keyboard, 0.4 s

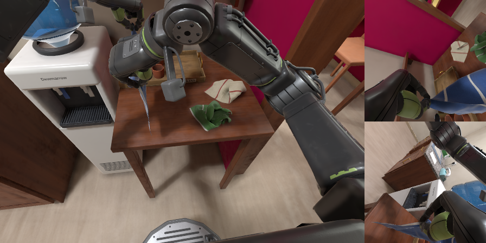R -106 266 320, -5 90 43, -100 -5 -2, 0, tips 12 40 123, 17 51 124, 7 45 63, -10 43 56, -22 42 51. L -141 225 522, -6 88 48, -92 14 -36, 0, tips 13 -43 122, 17 -53 124, 7 -45 63, -10 -43 56, -22 -42 51. Base. Head -8 52. Camera 535, 0 79 61, 100 0 0

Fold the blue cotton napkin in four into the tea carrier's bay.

R> d8 f35 w37 i15 e2 j3 L> d6 r29 w4 i10 q1
